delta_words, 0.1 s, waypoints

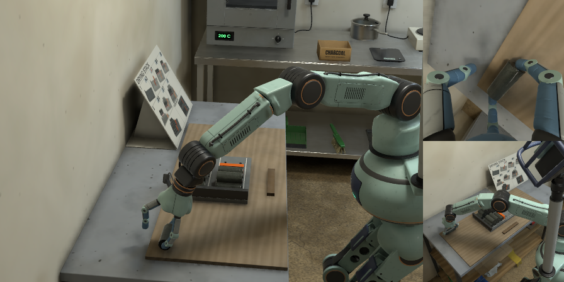R -122 944 1343, -39 92 4, 91 40 -9, 81, tips 0 -43 146, 47 24 147, -44 22 147. Base. Camera 993, 1 44 90, 100 -2 0

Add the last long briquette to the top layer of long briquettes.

R right 15 up 52 away 18 tipaway 0 close 14t500499501i492498499m508498500 B500500500
